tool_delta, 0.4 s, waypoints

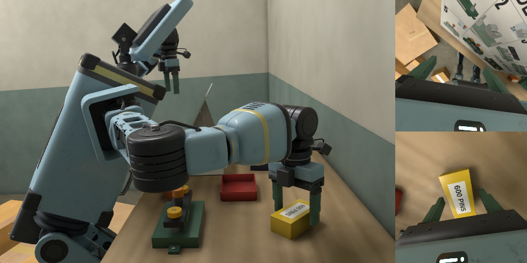R 193 365 660, 0 100 0, 63 0 -78, 81. L -114 138 1304, 0 100 0, 36 0 -93, 110. Base. Camera 1261, -2 24 97, 100 8 0

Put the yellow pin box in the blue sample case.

R500500500500500500462
